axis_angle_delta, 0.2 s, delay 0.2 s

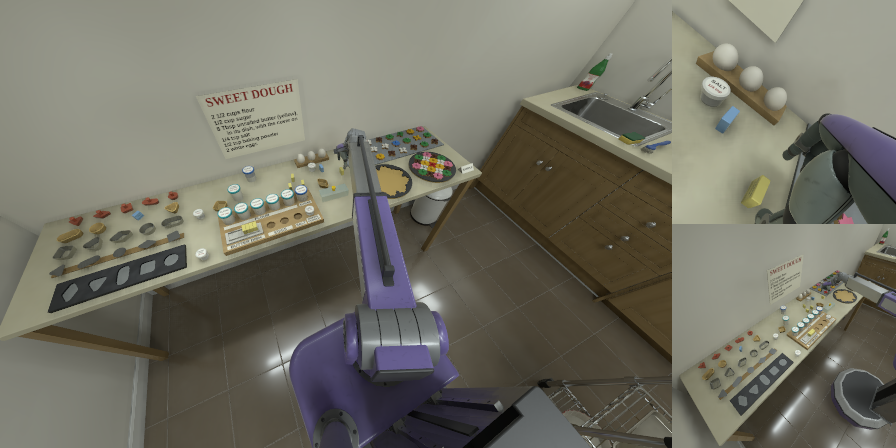R 850 -319 74, 0 -1 -100, 100 -9 0, 36, tips 15 10 122, 15 85 123, 7 36 86, -8 32 78, -18 32 70. Base. Camera 23 136 811, 53 -27 -80, -45 -89 0

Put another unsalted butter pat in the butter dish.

position: 0.0 0.0 -3.7; rotation: 0.84 -0.25 -0.49 0.5; gripper: 2.4; thumb: 0.0 0.9 0.0; index: 0.0 -1.1 0.0; middle: 0.0 0.0 0.0; ring: 0.0 0.0 -0.1; little: 0.0 -0.1 0.1
base: 0.0 0.0 0.0
